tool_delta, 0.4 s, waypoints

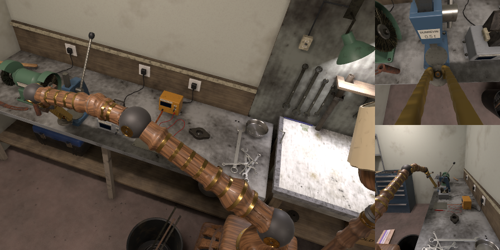R -575 1131 1161, 10 87 48, 98 0 -20, 31. Camera 1227, 8 69 72, 99 -12 0

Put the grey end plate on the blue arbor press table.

R542502540500500500471
